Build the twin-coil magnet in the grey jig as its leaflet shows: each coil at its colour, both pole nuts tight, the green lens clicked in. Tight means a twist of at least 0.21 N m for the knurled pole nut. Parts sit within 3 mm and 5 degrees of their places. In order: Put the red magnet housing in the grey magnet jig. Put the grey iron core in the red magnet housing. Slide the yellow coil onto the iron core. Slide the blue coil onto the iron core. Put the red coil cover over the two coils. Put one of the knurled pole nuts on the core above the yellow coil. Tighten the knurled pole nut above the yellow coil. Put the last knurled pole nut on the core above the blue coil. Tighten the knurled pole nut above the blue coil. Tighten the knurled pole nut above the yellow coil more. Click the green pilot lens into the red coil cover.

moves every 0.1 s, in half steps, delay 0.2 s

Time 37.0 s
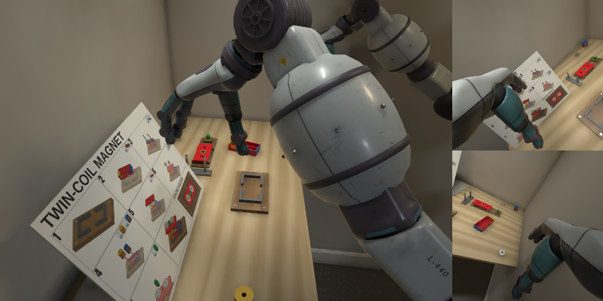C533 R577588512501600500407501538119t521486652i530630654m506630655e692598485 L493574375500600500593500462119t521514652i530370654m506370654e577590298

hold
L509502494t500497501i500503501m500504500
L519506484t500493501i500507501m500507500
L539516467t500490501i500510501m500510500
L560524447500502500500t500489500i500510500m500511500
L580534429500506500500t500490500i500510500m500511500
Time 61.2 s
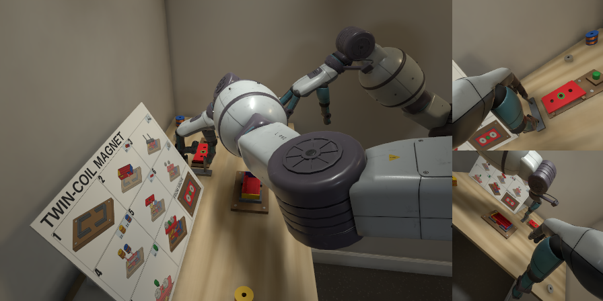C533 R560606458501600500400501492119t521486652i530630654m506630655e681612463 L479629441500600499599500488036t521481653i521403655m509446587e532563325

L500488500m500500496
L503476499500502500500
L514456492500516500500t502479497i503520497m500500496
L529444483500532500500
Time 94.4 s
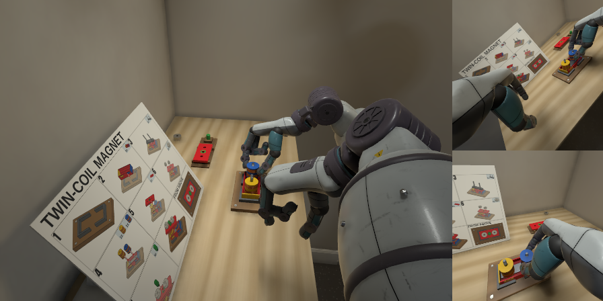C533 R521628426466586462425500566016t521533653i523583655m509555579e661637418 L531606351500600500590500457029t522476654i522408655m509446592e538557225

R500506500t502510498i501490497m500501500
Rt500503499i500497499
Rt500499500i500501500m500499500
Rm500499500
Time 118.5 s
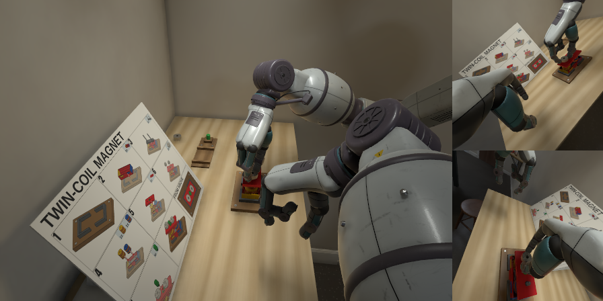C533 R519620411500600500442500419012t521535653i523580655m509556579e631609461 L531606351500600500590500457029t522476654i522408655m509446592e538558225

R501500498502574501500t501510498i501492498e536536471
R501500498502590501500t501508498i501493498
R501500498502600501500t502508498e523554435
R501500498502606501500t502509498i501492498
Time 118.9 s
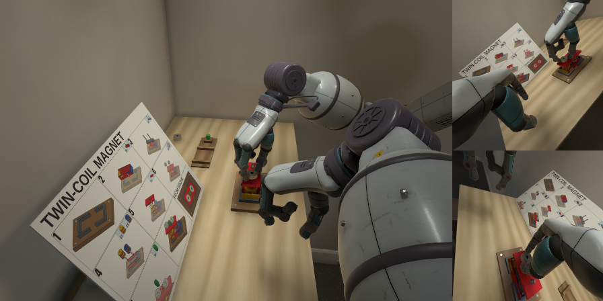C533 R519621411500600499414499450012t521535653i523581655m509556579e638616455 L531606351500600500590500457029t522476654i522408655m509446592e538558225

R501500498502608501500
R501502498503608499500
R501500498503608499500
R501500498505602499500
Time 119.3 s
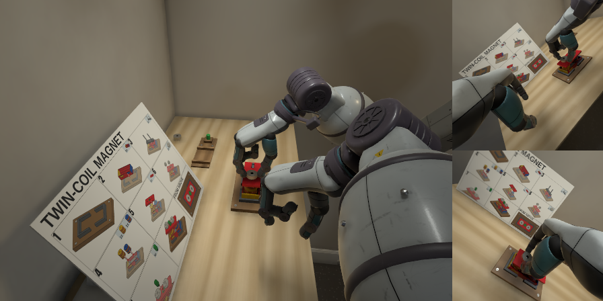C533 R519620411499600499403499523012t521536653i523581655m509556579e636627437 L531606351500600500590500457029t522476654i522408655m509446592e538557225

R501500498505582499500
R501500498504556498500t501507499i501493499
R501500498504516498500t500502500i500498500
R500500500504476498500t500499500i500500499
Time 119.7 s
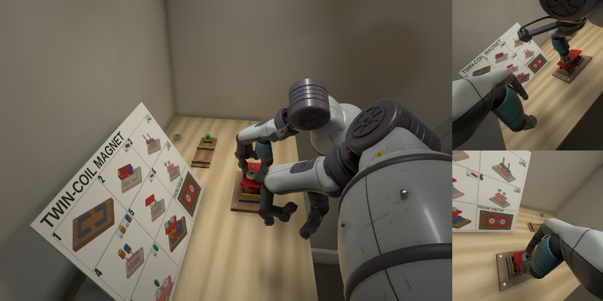C533 R519620411498600500437499578012t521536653i523581655m509556579e626631419 L531606351500600500590500457029t522476654i522408655m509446592e538557225

R501500503503432499500i500500499e540488573
R501500503500398500500t500499500i500501500
R501498503500382500500t500499500
R499498502497380501500t500498500i500502500
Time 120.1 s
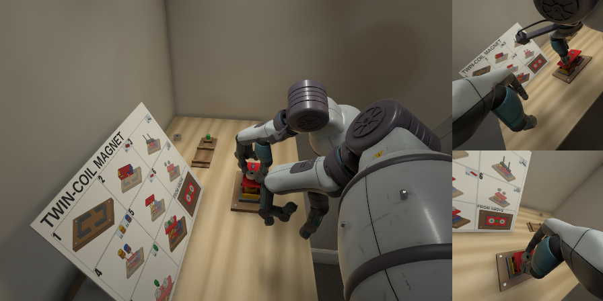C533 R518620411499600502418498558014t521534653i523582654m509556579e633628431 L531606351500600500590500457029t522476654i522408655m509446592e538558225

R499498502496380500500
R499498502496380500500
R499498502495382501500t500499500m500499505e484438577
R499500502493388500500t500502500m500499514
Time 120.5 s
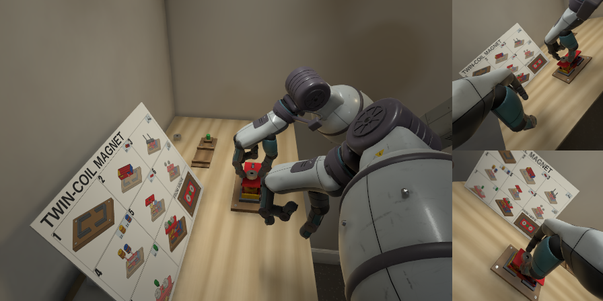C533 R519621411500600503403501475017t521532653i523584655m509556579e637616455 L531605351500600500590500457029t522476654i522408655m509446592e538558225

R497500501494410499500t500501500
R496498502496438500500t500504499i500497499m500500507
Rt500501500i499500500m500500503
R500498500497500498500t499500500i500497500
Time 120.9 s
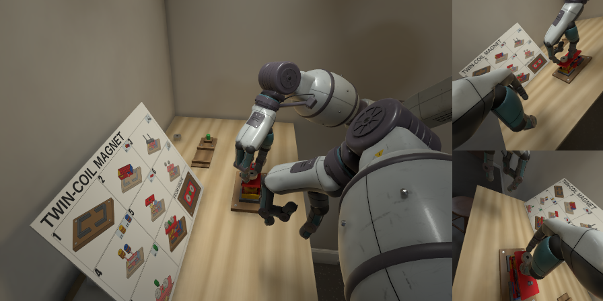C533 R518621411499600501444500417016t521533653i523585655m509554592e630607463 L531606351500600500590500457029t522476654i522408655m509446592e538558225

R503498499498526499500t500499500i500498501
R502500501500548500500i500496500e533524487
R502502501500572500500t500504500i500499500m500500499
R501500498500590500500t501507499i501496499m500500497e542544465
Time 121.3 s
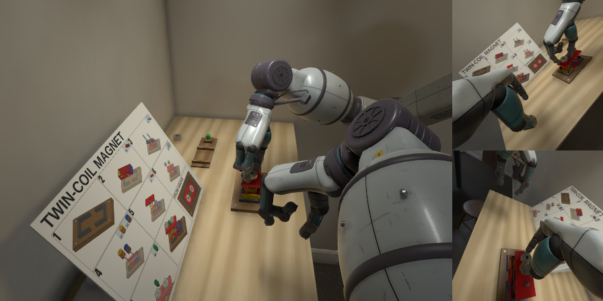C533 R519620411500600499439499421015t521533653i523582655m509554593e633609462 L531606351500600500590500457029t522476654i522408655m509446592e538557225

R501500498502602501500t501510498i501492498m500499496
R501500498502610501500m500499496e516560423
R501498498502616501500t501509498i501491498m500500496
R501500498503618502500m500500496
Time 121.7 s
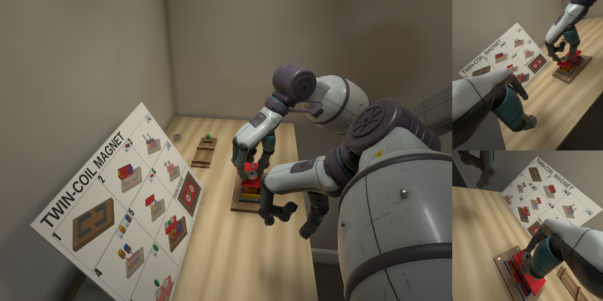C533 R519621411500600499403500475011t521536653i523581655m509554590e639619451 L531606351500600500590500457029t522476654i522408655m509446592e538558225

R501500498504614500500m500500496
R501498498504608500500m500500496
R499498497505588499500
R499498497504564498500m500500496
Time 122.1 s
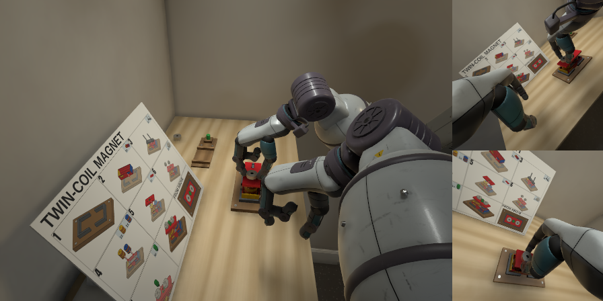C533 R519620411499600499416499555011t521536653i523581655m509553585e631629428 L531606351500600500590500457029t522476654i522408655m509446592e538558225

R501500498504536498500
R501500498504514498500
Rt502509498m500501498
hold
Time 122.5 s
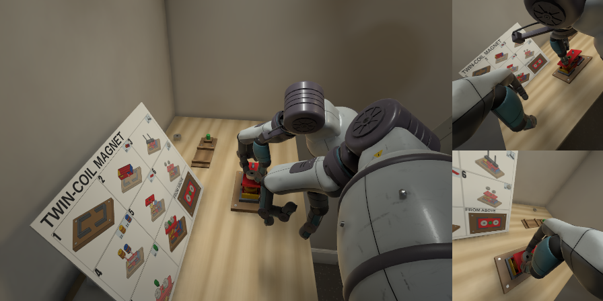C533 R519620411499600501444499583011t521536653i523581655m509554581e625630419 L531606351500600500590500457029t522476654i522408655m509446592e538557225

Rt502508498i501493498m500501499
R500498500500488500500t500503499i500497499
R500498500500470500500t499500500i500501500m500499501
R501498503500438500500t499499500e540490566
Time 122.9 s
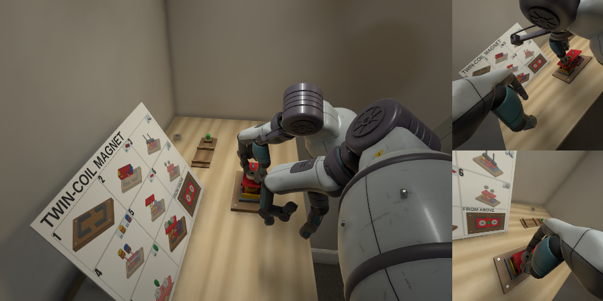C533 R519620411500600502444498583011t521536653i523582655m509555579e625630420 L531606351500600500590500457029t522476654i522408655m509446592e538558225

R501498503500404500500t499499500
R501498503499386502500t500498500i500501500
R501498503497380501500t500498500i500502500
R499498502496382500500t500498500
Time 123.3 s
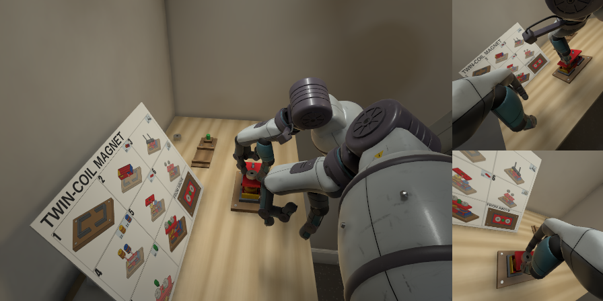C533 R519620411500600503410499543013t521534653i523583655m509554580e635626438 L531606351500600500590500457029t522476654i522408655m509446592e538558225

R499498502495384501500
R499500502493386500500m500500505
R499500502494386499500t501500500m500500511e466442556
R496498502494404499500t501502500i500496500m499501512
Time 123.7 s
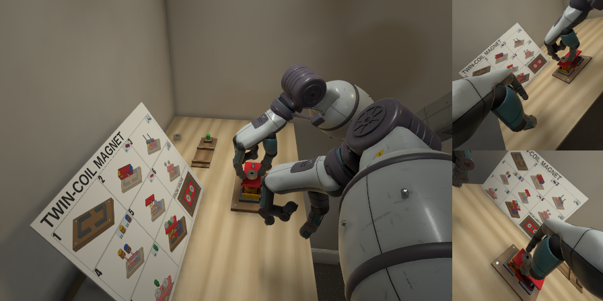C533 R519621411499600503408501460016t520533653i523585655m509554580e637613459 L531606351500600500590500457029t522476654i522408655m509446592e538558225

R497498501494430499500t501503500i500497500m499501507
R499500502496462500500t501507499i501494499m500501499
R500498500497492501500t501509498i501493498m500500496
R500500500498520499500
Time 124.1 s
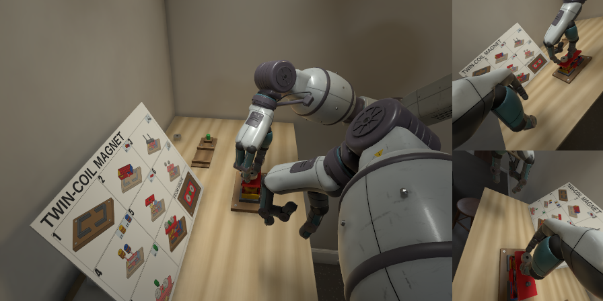C533 R519621411499600500448500415014t522534653i523582655m508554592e629606463 L531606351500600500590500457029t522476654i522408655m509446592e539557225

R500500500498542499500t500509498i500493498m500500496
R500500500500564500500m500500496
R501500498502584501500m500500496e543540472
R503500499502598501500t502508498m500500496
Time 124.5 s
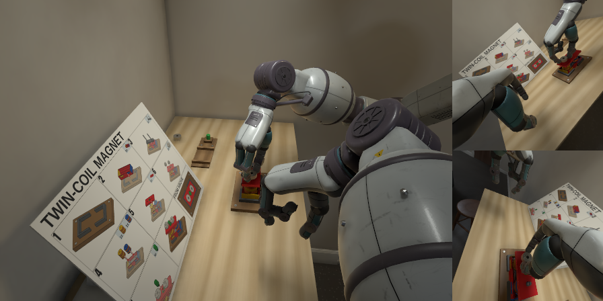C533 R519621411500600499433499426011t521536653i523581654m509554587e634609462 L531606351500600500590500457029t522476654i522408655m509446592e539557225

R503500499502608501500m500500496e520560432
R500500500502614501500
R500500500502618501500m500501497
R500500500504616500500
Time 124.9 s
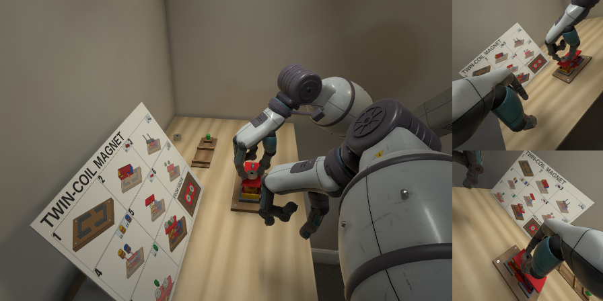C533 R519621411500600499401500489011t522536653i523581654m509554582e639621449 L531605351500600500590500457029t522476654i522408655m509446592e538558225

R501500498504612500500
R501500498504596498500
R501500498504570498500
R501500498504534498500t500504499i500496499
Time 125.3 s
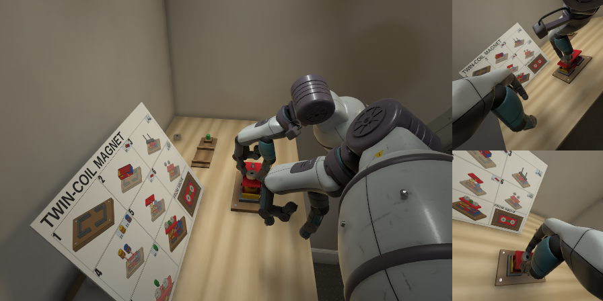C533 R519620411498600499425499566012t522536653i523581654m509555579e629629426 L531606351500600500590500457029t522476654i522408655m509446592e538558225

R500498500504496498500t501500500i500499500
R501498503504454498500t501499500i500501500
R501498503503414499500t500499500e553480590
R501498503500388500500i500501500
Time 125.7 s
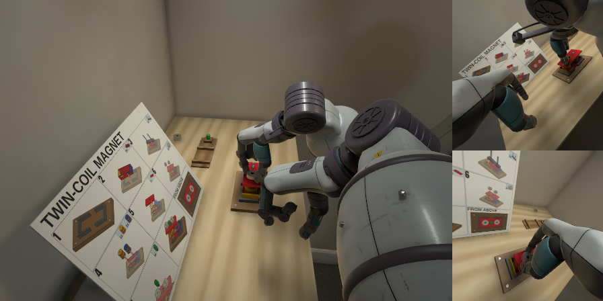C533 R518620411499600501435499576013t522535653i523582654m509555579e628629426 L531606351500600500590500457029t522476654i522408655m509446592e538558225

R501498503497380501500
R500500500497380501500
R500500500495384501500
R499498502493386500500
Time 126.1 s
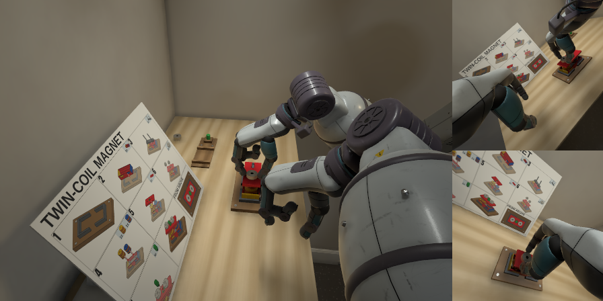C533 R519620411500600503400500508015t522534653i523583654m509555579e638620450 L531605351500600500590500457029t522476654i522408655m509446592e538558225

R499498502494388499500i500499500e474442562
R496500502496398500500t499499500m500499514
R497500501495420501500t500501500i500501500
R497498501496448500500t500505499i500497499m500500509
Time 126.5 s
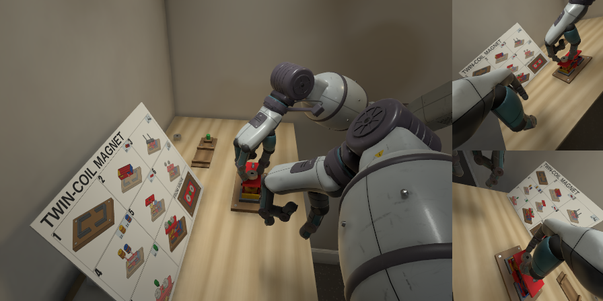C533 R519621411500600502426501433015t522534653i523583654m509555580e633607463 L531605351500600500590500457029t522476654i522408655m509446592e538558225

R498498499497480498500t501508499i501494499m500501497
R501498498498508499500t500509498i501493498m500500496
R501500498498534499500i501494499m500500496
R500500500500554500500m500500496
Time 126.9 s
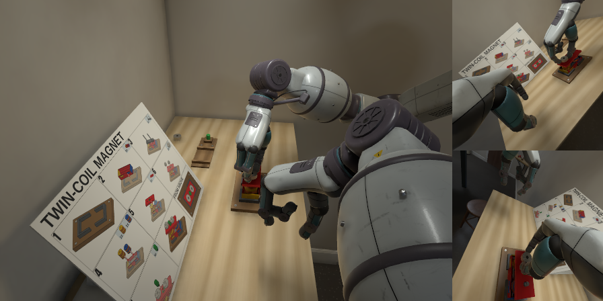C533 R518621412500600500449500414012t522535653i523581654m509555589e630605465 L531606351500600500590500457029t522476654i522408655m509446592e538558225

R501500498500576500500e543534479
R503500499500594500500t502507499i500493499m500500496
R501500498501606503500m500500496e529558440
R501500498503612502500
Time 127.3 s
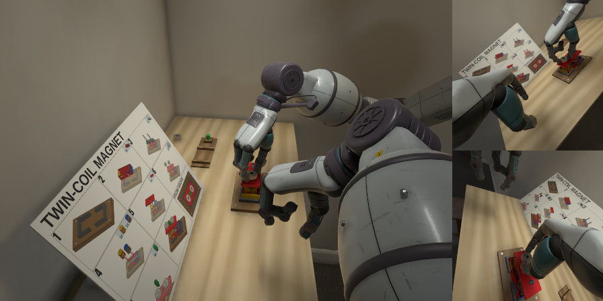C533 R519621411500600499416500445011t520536652i523581654m509555585e638611461 L531606351500600500590500457029t522476654i522408655m509446592e538558225

R501500498502616501500t502509498i501492498m500500497
R500500500503618499500
R501500498504614500500m500501498
R502500497505604499500
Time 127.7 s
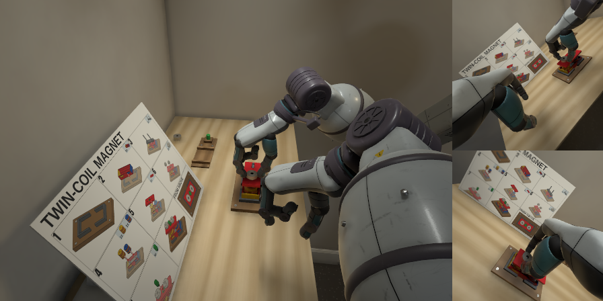C533 R519621411499600499403499523011t521536653i523581654m509555580e636624442 L531606351500600500590500457029t522476654i522408655m509446592e538558225

R501500498504580498500
R501500498504554498500
R501500498504528498500
R501500498504510498500
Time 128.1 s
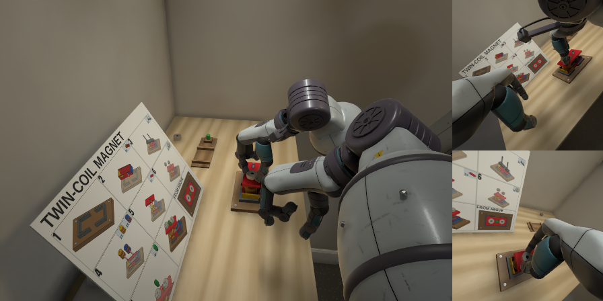C533 R519620411498600500438499579012t521536653i523581654m509556579e626629424 L531606351500600500590500457029t522476654i522408655m509446592e538558225

hold
hold
R500500500501484498500t502506499i501495499
R500500500501464498500t500502500i500498500
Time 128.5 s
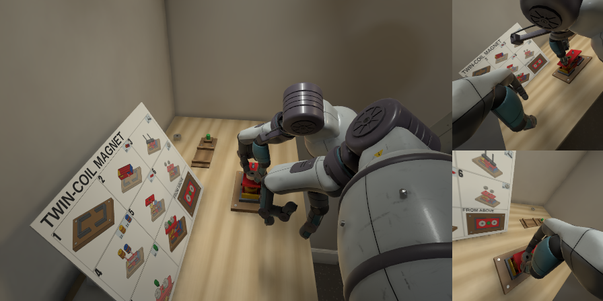C533 R519620411499600502445498583012t521536653i523581654m509556579e624629423 L531606351500600500590500457029t522476654i522408655m509446592e538558225

R501498503500430500500t500499500i500500499e547486573
R501498503498398499500i500500499
R502498504497384501500t499499500i500501500
R501498503496382502500t499499500
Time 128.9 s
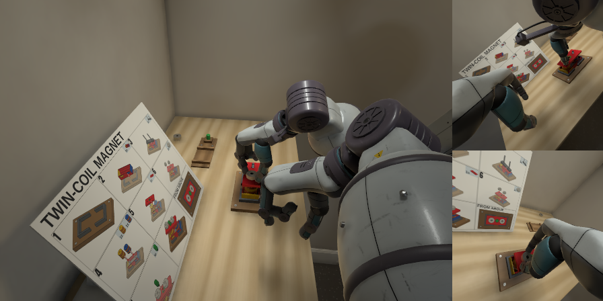C533 R519620411500600503418499558014t522534653i523582654m509556579e632626436 L531606351500600500590500457029t522476654i522408655m509446592e538558225

R499498502495382501500
R497498501495384501500i500501500
R497498501495388501500i500500499
R499500502494392499500t500501500i500501500m500499510e466446549
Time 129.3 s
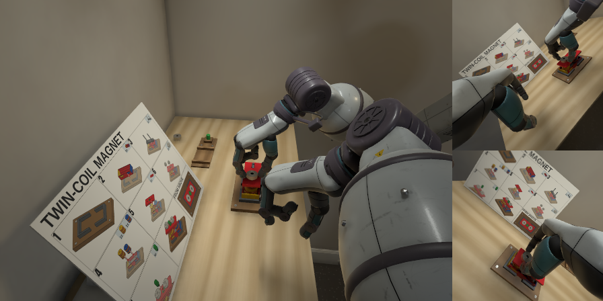C533 R519621411500600503403501476015t521534653i523583655m509556579e638613459 L531605351500600500590500457029t522476654i522408655m509446592e538558225

R498498503494410499500m500499514
R497500501496432500500t500505499i500497500m500499510
R497498501496464500500t501508498i501493499m499500500
R500498500497494498500t501509498i501492498m500500496
